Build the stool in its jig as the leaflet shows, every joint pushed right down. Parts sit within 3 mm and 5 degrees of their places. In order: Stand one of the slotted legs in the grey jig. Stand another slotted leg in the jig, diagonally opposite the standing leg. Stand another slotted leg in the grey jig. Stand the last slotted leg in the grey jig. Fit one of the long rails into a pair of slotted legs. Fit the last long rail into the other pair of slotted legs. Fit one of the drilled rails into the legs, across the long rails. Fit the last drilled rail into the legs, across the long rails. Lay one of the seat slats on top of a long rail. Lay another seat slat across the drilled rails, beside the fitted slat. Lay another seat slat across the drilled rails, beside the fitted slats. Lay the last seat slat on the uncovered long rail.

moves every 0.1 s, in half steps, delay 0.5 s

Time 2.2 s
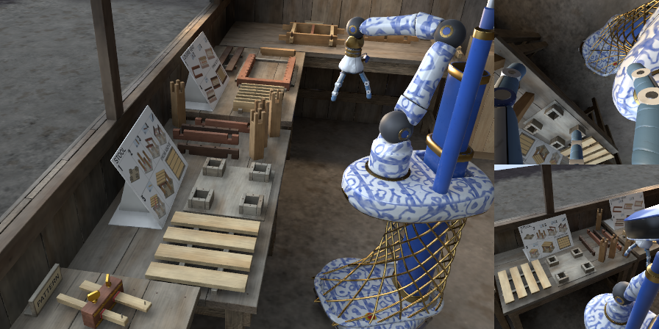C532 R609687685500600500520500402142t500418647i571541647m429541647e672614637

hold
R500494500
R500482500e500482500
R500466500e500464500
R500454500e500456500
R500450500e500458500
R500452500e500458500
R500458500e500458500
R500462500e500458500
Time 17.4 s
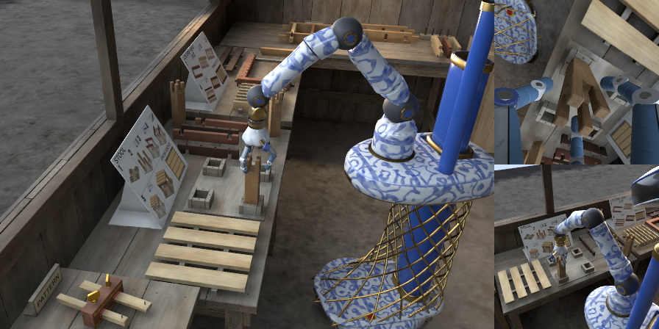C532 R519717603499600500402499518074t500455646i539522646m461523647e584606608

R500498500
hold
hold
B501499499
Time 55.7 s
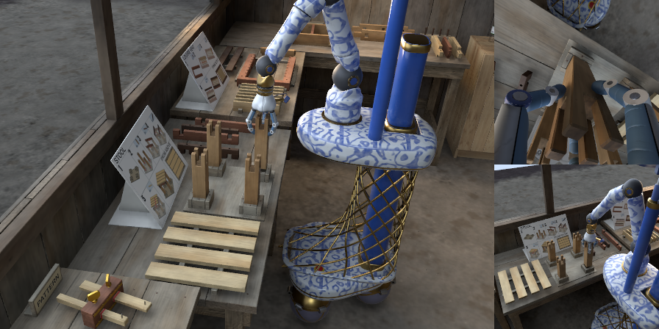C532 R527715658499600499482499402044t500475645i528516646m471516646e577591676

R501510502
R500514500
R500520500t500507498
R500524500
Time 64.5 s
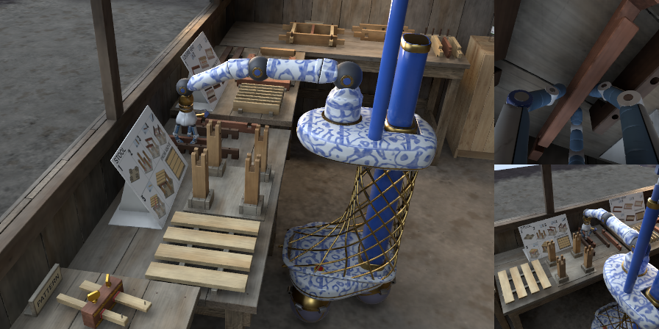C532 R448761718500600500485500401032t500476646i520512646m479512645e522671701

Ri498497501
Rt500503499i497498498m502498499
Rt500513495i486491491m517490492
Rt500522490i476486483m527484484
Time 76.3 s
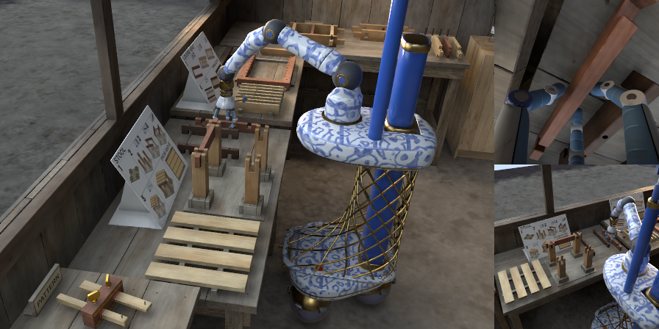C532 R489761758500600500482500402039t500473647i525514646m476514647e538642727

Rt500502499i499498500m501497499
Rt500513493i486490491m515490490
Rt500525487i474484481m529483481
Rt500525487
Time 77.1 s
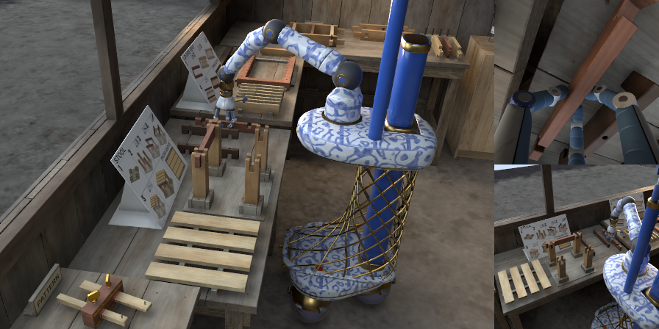C532 R489761758500600500482500402020t500479645i513509644m486509644e538642727

R500480500
R499458498
R500436487500504500500
R499420474500508500500
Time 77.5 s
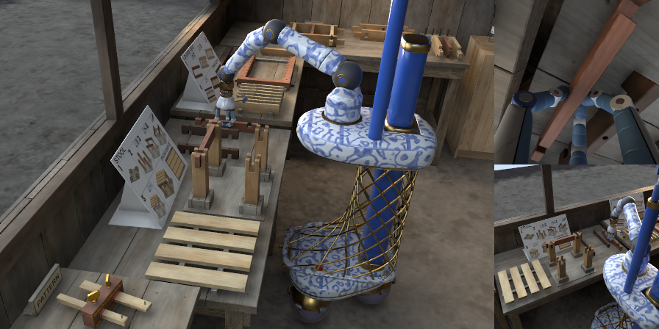C532 R489761758500600500482500402011t500480645i506508641m495509641e538642727

R498418454500516500500
R496422437499522498500
R496432424499524498500
R497442415499528498500
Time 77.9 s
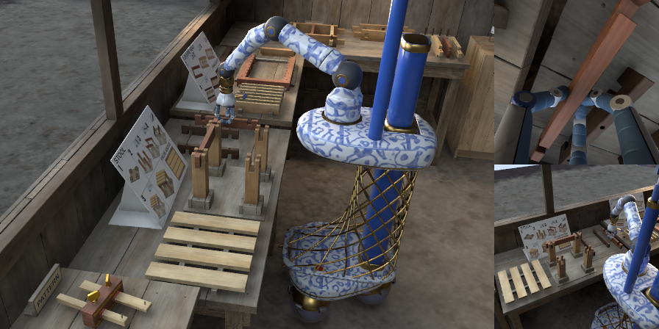C532 R489755758500600500482500402011t500480645i506508641m495509641e539639726

R496450409499530498500
R494456405499532498500
R495460402499532498500e508468429
R498462401499532498500
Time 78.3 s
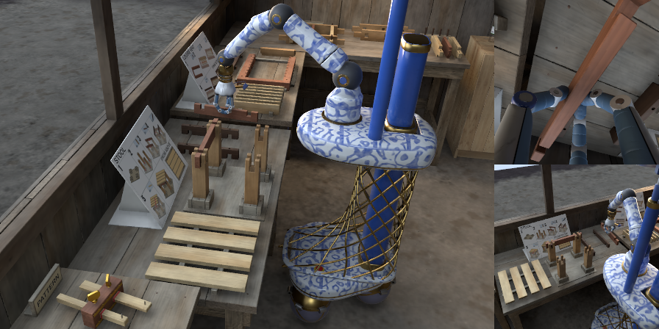C532 R488738747500600500469500405011t500480645i506508641m495509641e542625717

R503464401499532498500
R506466403500534500500
R509466404500534500500
R515464404499534498500
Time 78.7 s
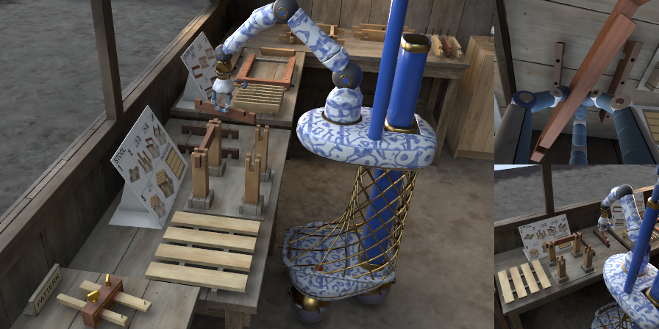C532 R487727726500600500448500415011t500480645i506508641m495509641e545615704

R520464404499534498500
R525466405499534498500
R531466407499534498500
R534464410499532498500
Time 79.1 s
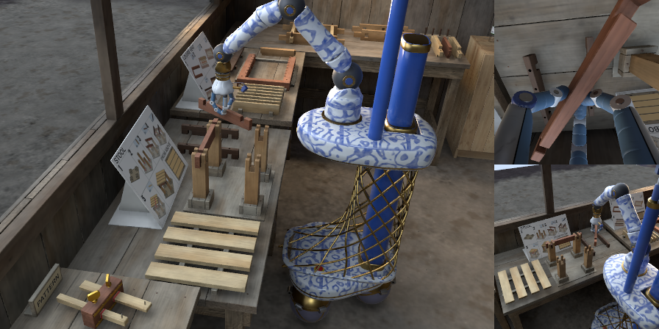C532 R488720704501600500428501431011t500480645i506508641m495509641e548608689

R539464410500532500500
R541466411500534500500
R548466415499534498500
R550466416499532498500
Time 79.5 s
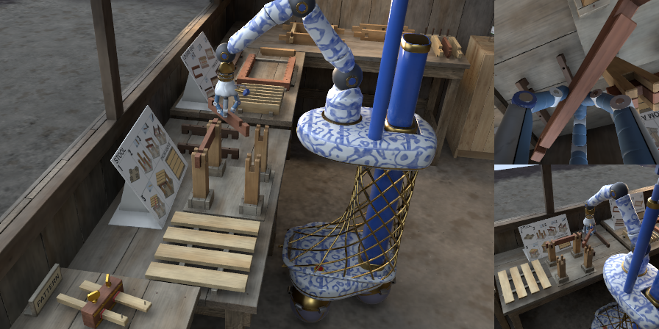C532 R493712683502600500412502452011t500480645i506508641m495509641e555602678

R550466416499532498500
R550466416499534498500
R551470417499534498500
R550478420499532498500
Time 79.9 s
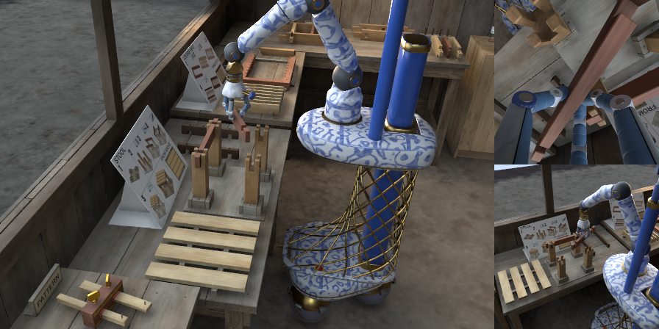C532 R501705663502600500403502476011t500480645i506508641m495509641e565597670

R539498434501524497500
R526518454499518498500
R513526476
R505526496
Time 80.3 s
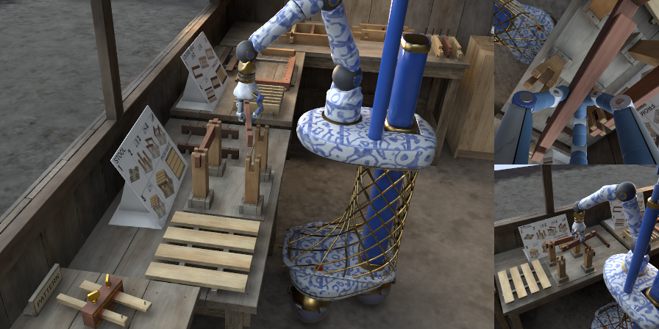C532 R512697644502600500400502501011t500480645i506508641m495509641e576593666

R500516500500500500500
hold
hold
R501498502
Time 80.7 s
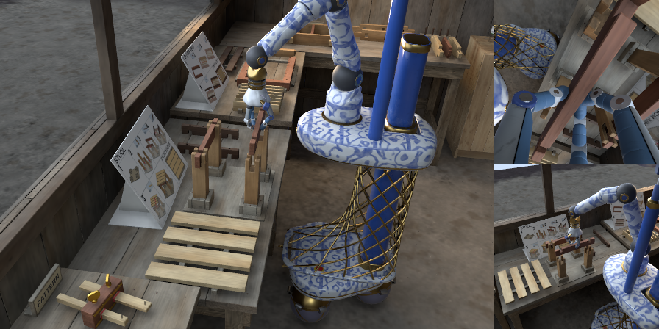C532 R520698631503600500402503518011t500480645i506508641m495509641e579593662

hold
hold
R500504500
R500508500499502498500
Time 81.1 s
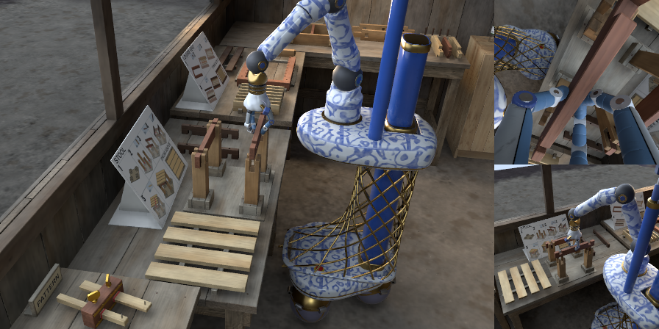C532 R520701631503600500402503519011t500480645i506508641m495509641e578594661

R500512500
R500514500
R501516502
R501520502
R500526500
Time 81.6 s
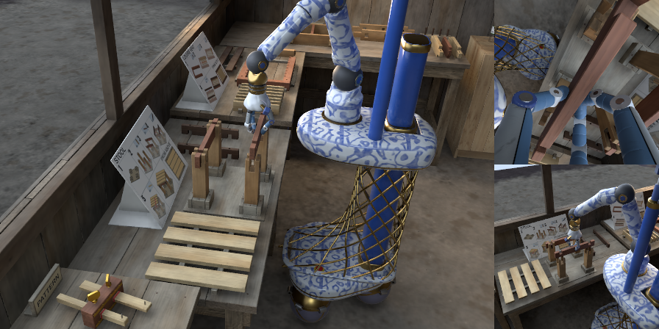C532 R520702631503600500402503519011t500480645i506508641m495509641e578594661

R500530500
R500532500
R501532502
R501526502
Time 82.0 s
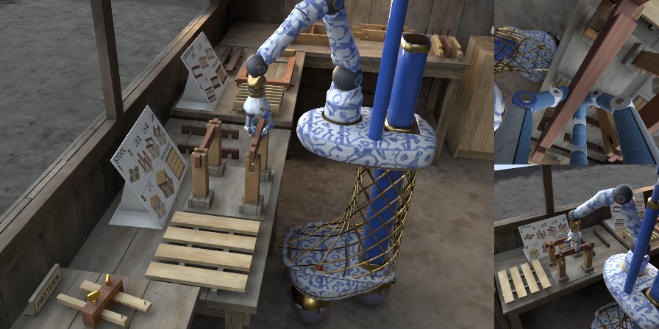C532 R520705631504600499402504519011t500480645i506508641m495509641e576595660

R500520500e495508485
R500510500e499506489
hold
hold
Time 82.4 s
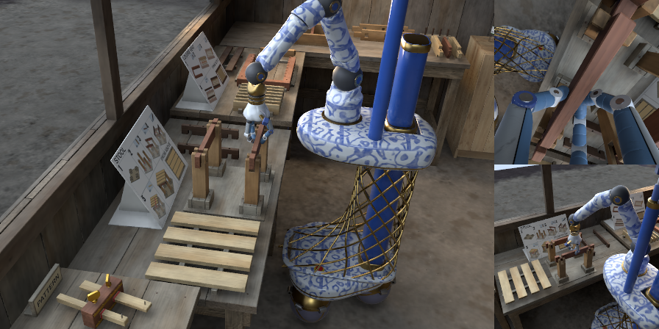C532 R520712631504600499402504519011t500480645i506508641m495509641e573597657

hold
hold
Rt500512495i491492494m508492494
R500502500t500500501i499500500m501500500
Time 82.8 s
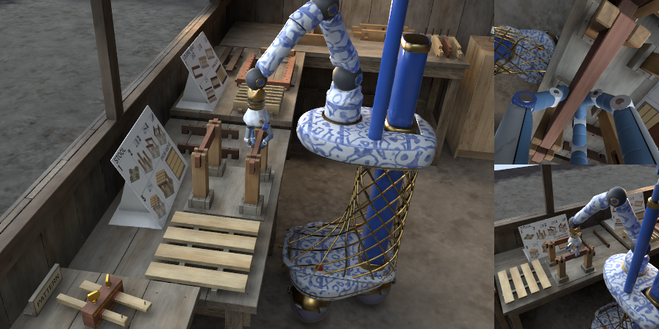C532 R520716631504600499402504519011t500481645i506509641m495509641e572598655

Rt500499500i501500500m499500500
R500502500t500499500i501501500m499501500
R500500500t500498499i501500500m499500500
Ri502501500m498501500
Rt500490500i512504502m485505502
Rt500489501i518506504m478508504
Rt500492501i517505504m480506504
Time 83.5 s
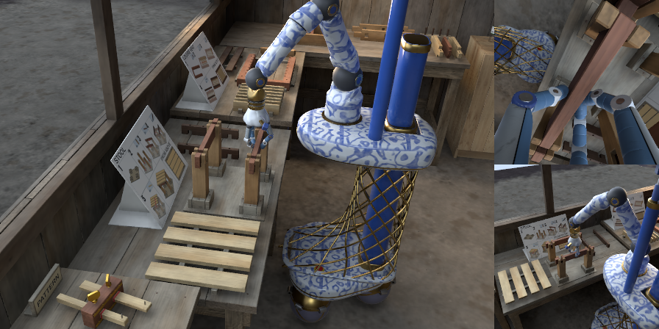C532 R520716631504600499402504519014t500479646i507510642m494510642e572598655

R500488500m489503503
R500470500
R500446504500498500500t500496500i506503500m496502500
R498422510500494500500i505503500m497501500
R496422524500488500500m497501500
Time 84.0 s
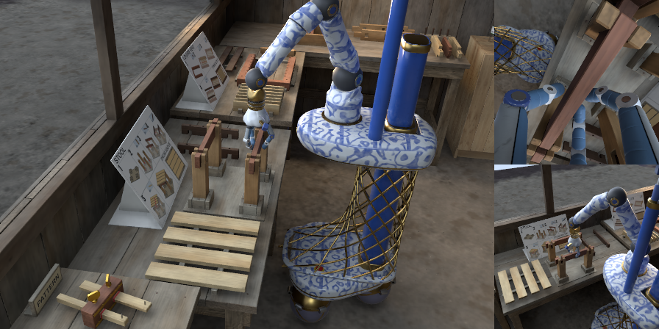C532 R520716631504600499402504519034t500470646i517513644m482514644e572598655

R492440544500478500500
R487464560500470500500
R487490569500466500500
R488508571500464500500
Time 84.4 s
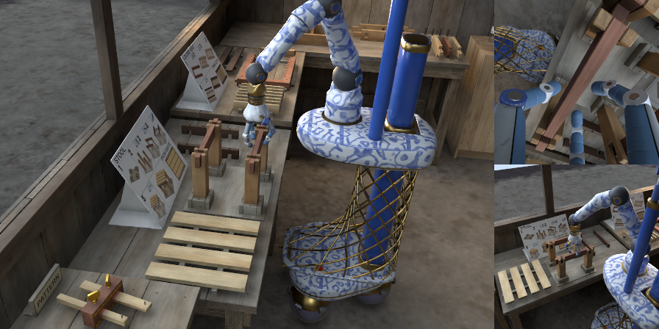C532 R520710631504600499402504519051t500466647i528516646m471517646e575596658

R486518571500464500500
R483524570501464502500
R482528569501464502500
R479530566501464502500
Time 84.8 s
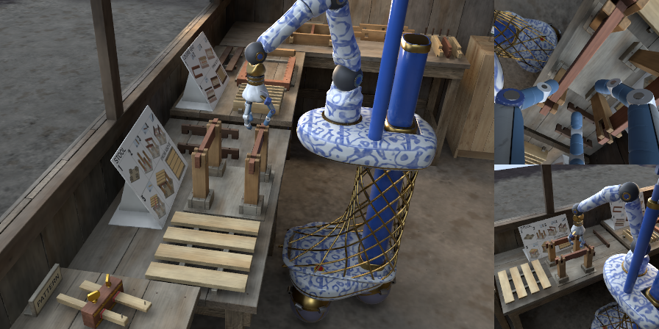C532 R519696640503600499400503503057t500463646i532519646m468518646e580591666

R475530563500464500500
R471530559500464500500
R465530557501464502500
R462528554501464502500
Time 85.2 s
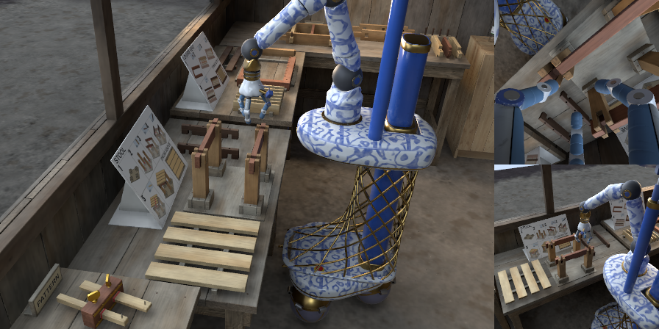C532 R516700656503600499403503475058t500463646i532519646m468518646e579591671

R457528550499464503500
R453530545499464503500
R449530542501464502500
R446530540501466502500e450532511
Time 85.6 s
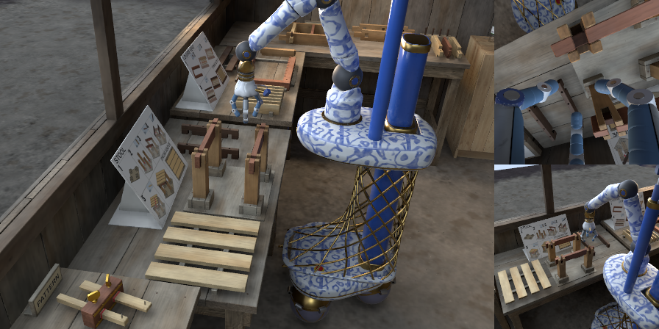C532 R510706670503600499414502449058t500463646i532519646m468518646e572593674

R441530538501464502500
R439534534501464502500
R438540532499464503500
R438552532499466503500
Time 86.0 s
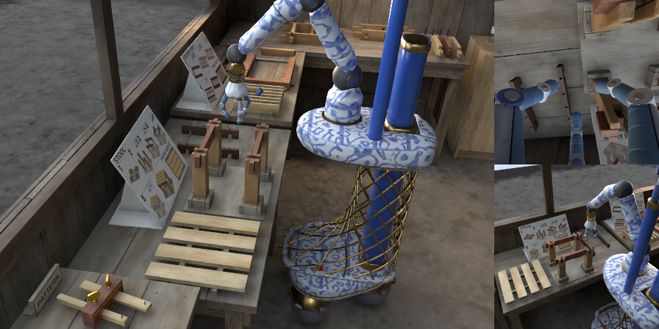C532 R501713681502600499431501427058t500463646i532519646m468518646e561598677

R441566533502466504500
R449580527502470504500
R462588518499478503500
R477580511499488503500
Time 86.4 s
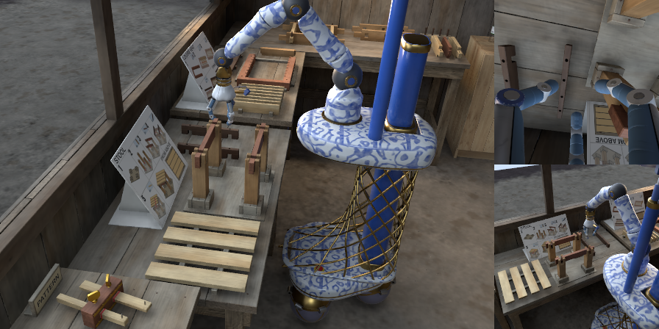C532 R488720690502600500454501411058t500463646i532519646m468518646e549607681

R489560505501494502500
R498536501501498502500
R500514500
hold
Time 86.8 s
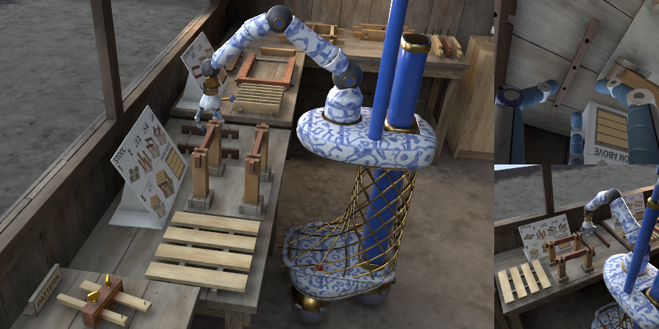C532 R475735697501600500478500403058t500463646i532519646m468518646e537621687

hold
hold
R500512500t500505500i496498500m504498500
R500528500
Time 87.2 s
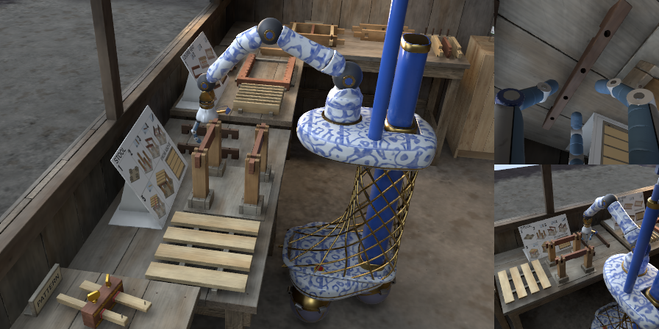C532 R471748699501600500484500401058t500463646i532519646m468518646e530631690

R500542500t500505500i496498500m504498500
R500548500t500505500i496498500m504498500
R502542499t500504500i497498500m504498500
R502530499t500504500i497498500m504498500
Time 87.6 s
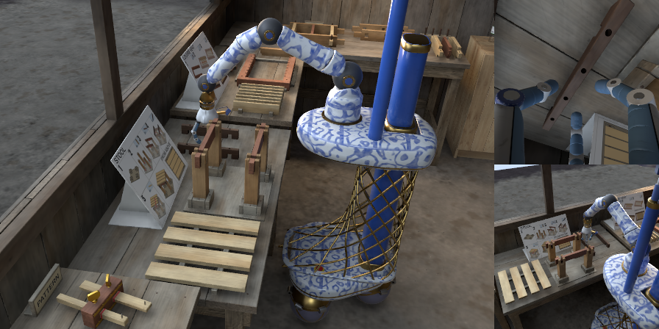C532 R471749699500600500484500401057t500463646i532519646m468518646e530631690

R500514500t500503500i497498500m504498500
hold
Rt500509497i489493496m511493496
Rt500503500i497498500m503498500
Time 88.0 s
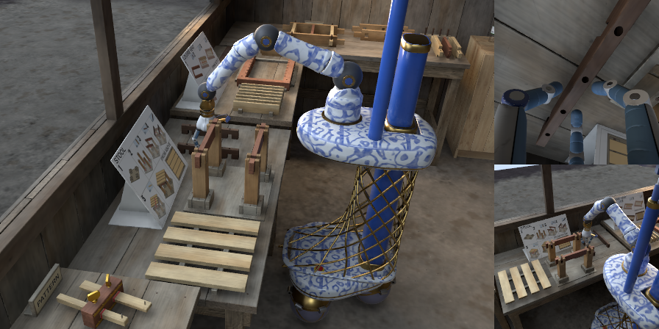C532 R471758699500600500484500401046t500470646i527516646m473516646e528637690

Rt500507501i494497501m506496501
Rt500497502i496497502m497501502
Rt500508496i490494495m510494495
Rt500517491i480488487m521487486
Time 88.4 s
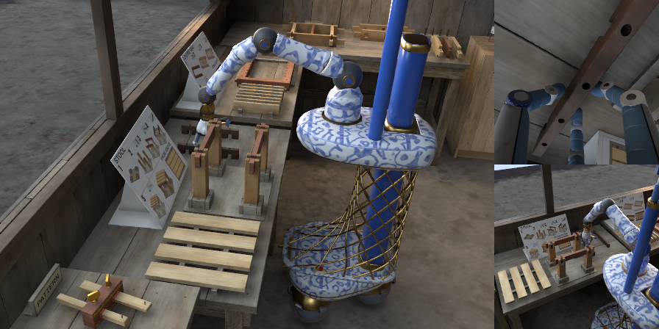C532 R471761699500600500484500401037t500474646i524514646m477513646e527640691

Rt500524487i475485480m528484480
Ri482486486m519486486
Rt500525487i484486487m517486487
Ri484486488
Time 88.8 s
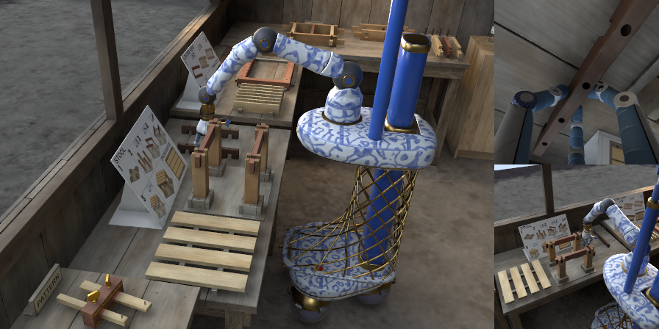C532 R471761699500600500484500401026t500478647i517510647m482511647e527640691

hold
Rm516485486
R500496500
R500480500i484486486
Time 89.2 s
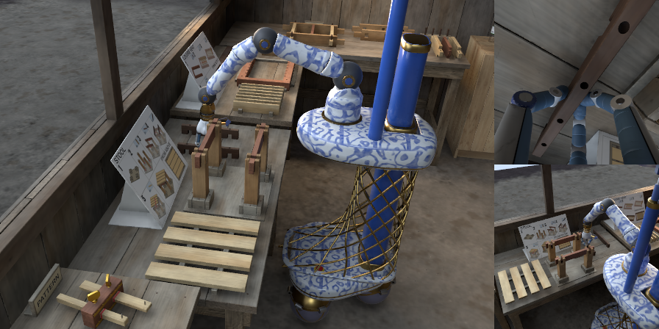C532 R471761699500600500484500401011t500480645i506508640m495508640e527640691

R500458500e511472490
R502430499
R502408499
R500398500
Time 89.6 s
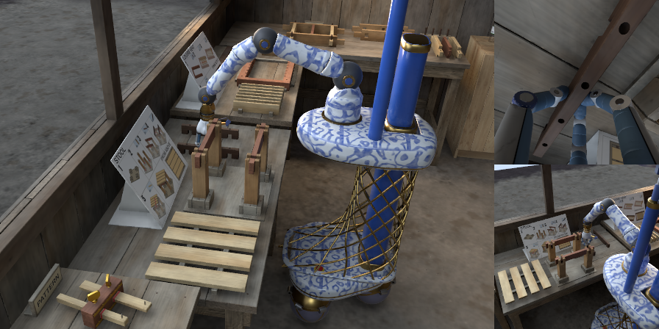C532 R471761699500600500484500401011t500480645i506509641m495509641e527640691

R500394500
R499392498
R499392498
R500394491
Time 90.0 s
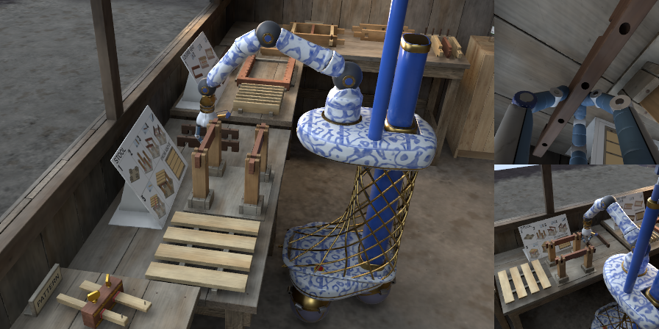C532 R471750698500600500484500401011t500481645i506509641m495509641e529634689

R505396482
R510402466
R513412449
R515434430
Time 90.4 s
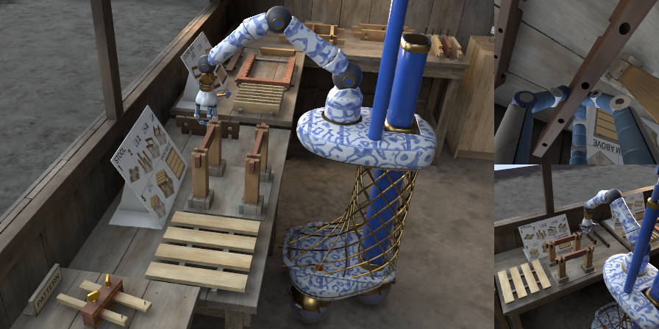C532 R472726698500600500484500401011t500481645i506509641m495509641e537620689

R520454417502500499500
R524472408
R525484401e520488455
R526492398500502500500
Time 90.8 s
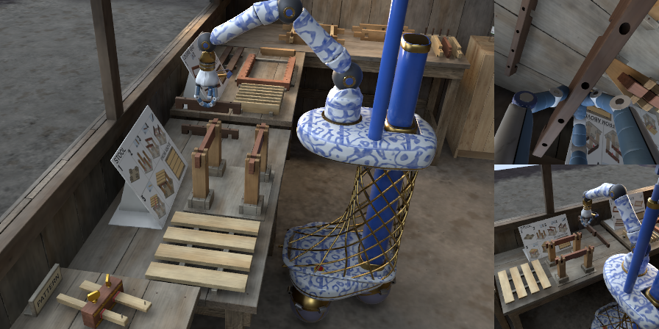C532 R473704693500600500484500401011t500481645i506509641m495509641e546610687

R525494397
R526496398
R526496398501500497500
R527496396
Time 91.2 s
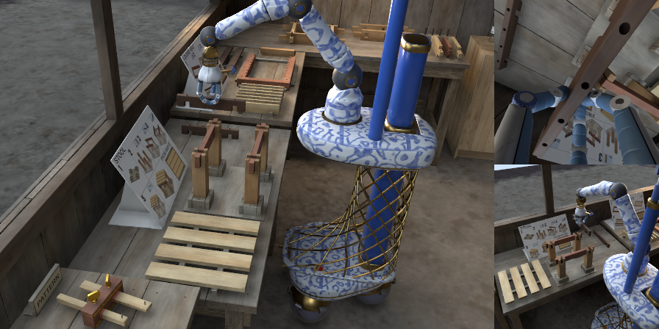C532 R478695674500600501484501401011t500481645i506509641m495509641e553604679

R527496396500502500500
R528494397
R526494398500500500500
R526500398
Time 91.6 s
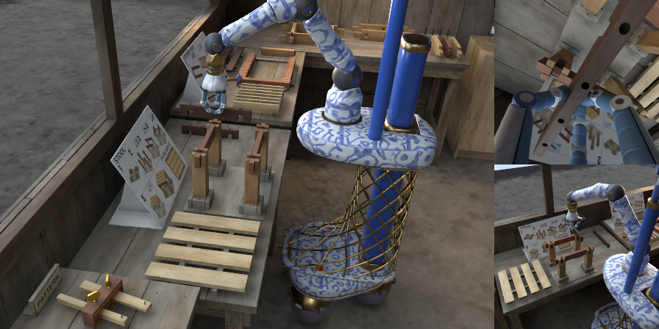C532 R483694651500600502483502402011t500481645i506509641m495509641e556603670

R525506401500500500500
R521520419500500500500
R516532441
R509534469
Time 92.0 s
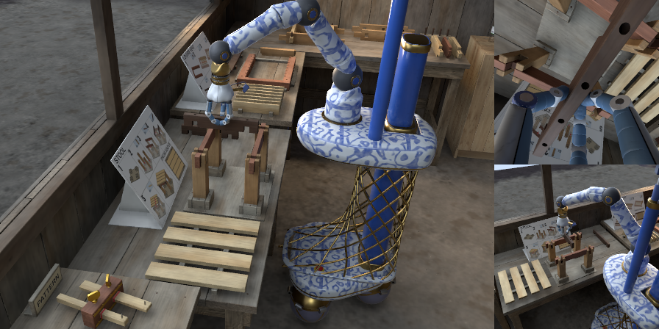C532 R489693628500600503482503402011t500481645i506509641m495509641e558605661

R503530492
R501516502
R499504503
hold
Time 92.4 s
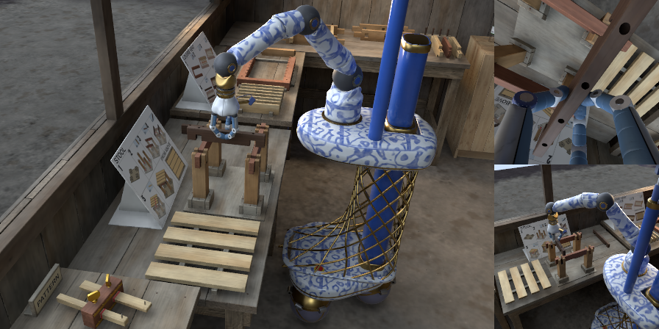C532 R493696608501600504482504402011t500481645i506509641m495509641e557610651

hold
R498502501
R496506502
R497510504
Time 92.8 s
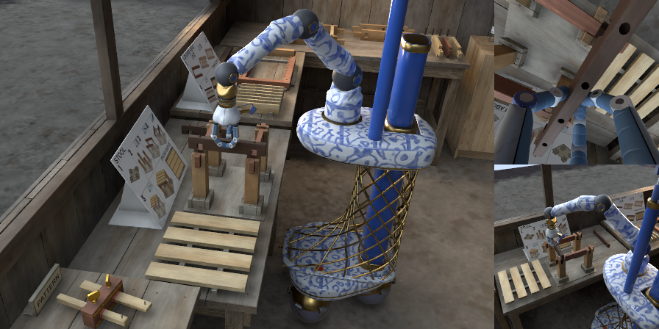C532 R494701606501600503482504402011t500481645i506509641m495509641e556612648

R499512503
R501516502
R500520500
R500520500
R500520500
